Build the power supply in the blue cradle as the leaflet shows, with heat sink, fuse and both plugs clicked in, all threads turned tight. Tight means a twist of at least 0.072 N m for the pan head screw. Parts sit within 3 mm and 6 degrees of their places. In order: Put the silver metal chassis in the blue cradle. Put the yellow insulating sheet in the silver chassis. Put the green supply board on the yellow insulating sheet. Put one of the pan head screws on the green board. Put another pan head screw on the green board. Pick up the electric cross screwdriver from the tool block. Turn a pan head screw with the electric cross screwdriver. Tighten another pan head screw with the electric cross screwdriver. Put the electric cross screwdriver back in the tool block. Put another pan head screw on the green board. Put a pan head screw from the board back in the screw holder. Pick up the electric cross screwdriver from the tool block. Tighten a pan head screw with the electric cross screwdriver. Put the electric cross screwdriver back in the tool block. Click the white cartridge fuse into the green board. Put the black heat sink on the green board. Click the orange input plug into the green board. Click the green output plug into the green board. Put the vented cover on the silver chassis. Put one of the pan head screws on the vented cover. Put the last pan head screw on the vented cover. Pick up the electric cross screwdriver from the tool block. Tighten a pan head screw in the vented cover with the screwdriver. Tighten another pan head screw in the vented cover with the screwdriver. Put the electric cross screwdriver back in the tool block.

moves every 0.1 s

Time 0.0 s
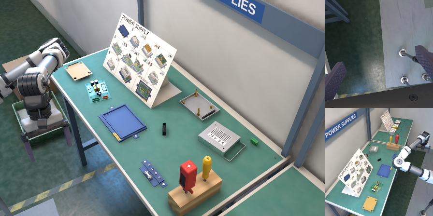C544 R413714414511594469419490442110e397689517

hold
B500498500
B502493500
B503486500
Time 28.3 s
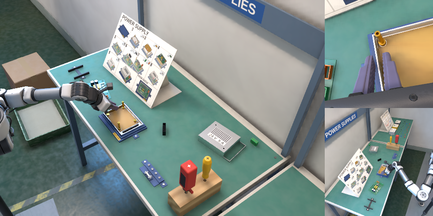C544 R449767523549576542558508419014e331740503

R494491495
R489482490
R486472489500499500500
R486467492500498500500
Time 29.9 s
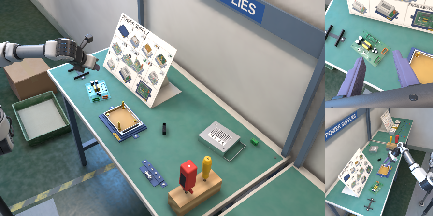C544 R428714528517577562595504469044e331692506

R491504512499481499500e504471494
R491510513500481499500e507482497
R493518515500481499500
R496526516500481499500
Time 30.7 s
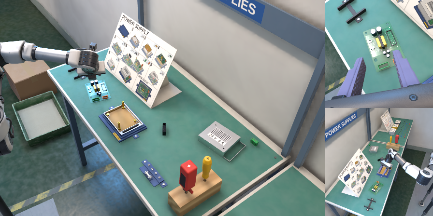C544 R425737541486577562598501520044e341686508

R500550520500487499500
R499548522500489499500
R497539520500493499500
R497528516
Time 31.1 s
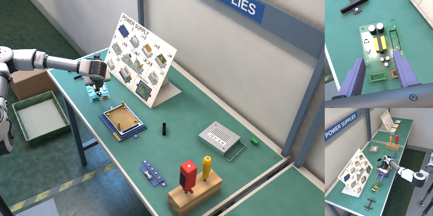C544 R424755550479578559594500534044e347696512

R497515509500499500500
hold
hold
hold
R498508506
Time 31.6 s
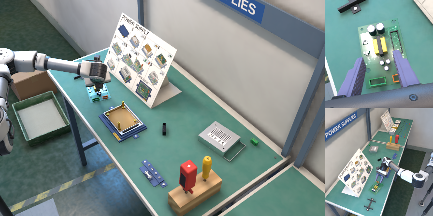C544 R424757551478578559594500534044e347698512

R496517512
R495522515
R495521516
R495519514
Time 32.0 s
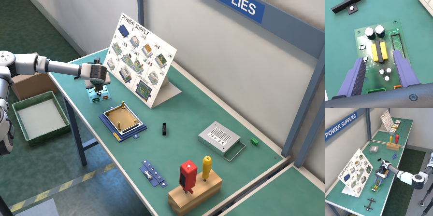C544 R422765557478578559594500534044e346702512

R496516512
R497512509
R498509507
R499505504
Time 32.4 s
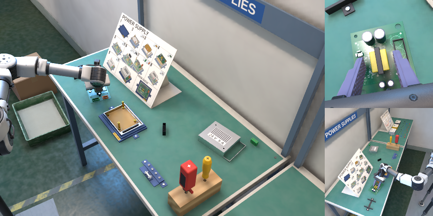C544 R421771561478578559594500534044e346705512

hold
hold
R499500500501500500460
R500500500500500500460
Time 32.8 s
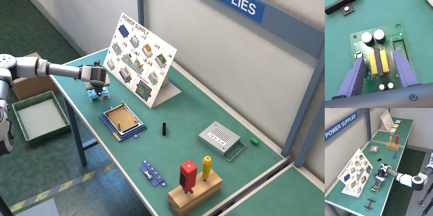C544 R420771561479578559594500534044e346705512

R500500500500500500460
R500500500500500500464
hold
R500500500
R500499500
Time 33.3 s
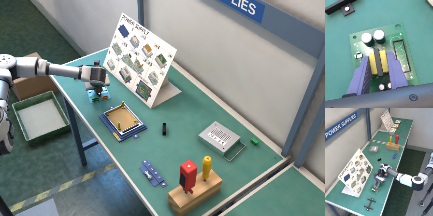C544 R420771561479578559594500534025e346705512

R500492500
R500484500
R500478500
R500478500
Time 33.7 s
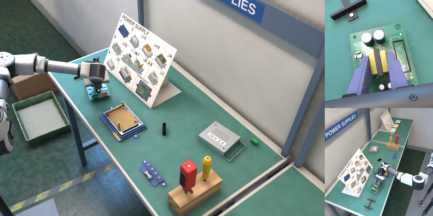C544 R420765561478578559594500534025e345702512

R500485500
hold
hold
hold
R502486499
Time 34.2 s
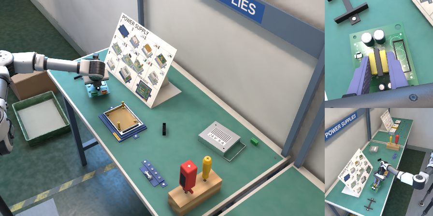C544 R420762561478578559594500534025e345700512

R504472497
R512461490500498500500
R520461482500496500500
R529470472500495500500
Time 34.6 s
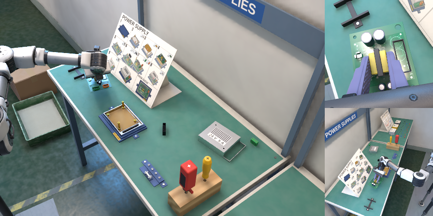C544 R425749558477578558593500537025e349694512

R533482464501496500500e535482500
R535491460501497500500e538479498
R535494459500497500500e539487498
R535497458e541488496
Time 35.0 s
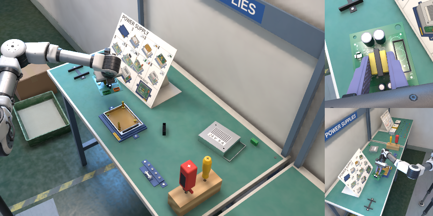C544 R439744542474577558591500541025e364687511

R535499459500498500500e542485493
R537500460500498500500e544490492
R538503462500497500500
R541507466500497500500e549500488
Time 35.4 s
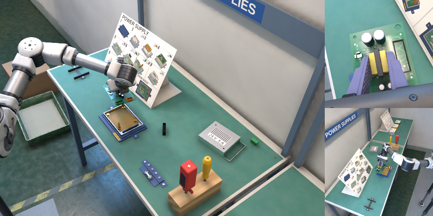C544 R454744525472578557590500544025e382684509

R543509470500497500500e551499484
R546511476500497499500e551504482
R546515483500497499500e549512482
R540517491500498499500e541507481
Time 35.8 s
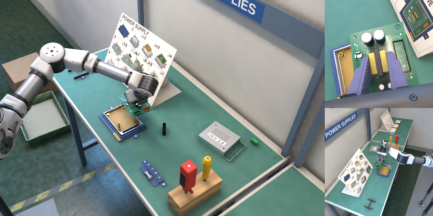C544 R472749515470578555587500549025e403686502

R530513497501498499500e532503483
R517506500e517501490
hold
hold
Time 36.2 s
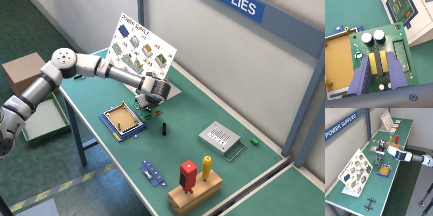C544 R481753514469578555586499550025e412687497

hold
R488497497500499500500
R475495494500498500500
R462492492500496500500
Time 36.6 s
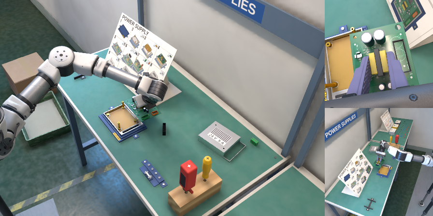C544 R476752513469578555586498551025e408685499

R456492491500495501500
R454497490500495501500
R459503490500496500500
R473513493
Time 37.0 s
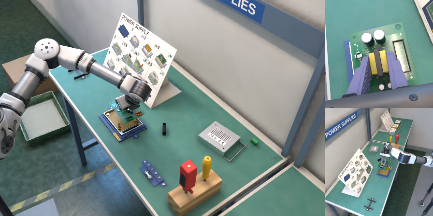C544 R459751509466578553583498556025e395681503

R488519497
R497516499499499501500
hold
hold
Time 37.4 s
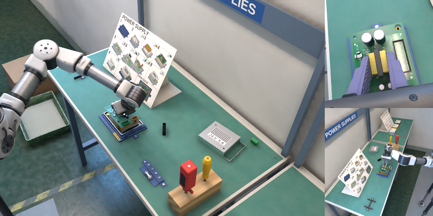C544 R456757508465578552582499557025e394683505

hold
hold
R500502500
R500504500
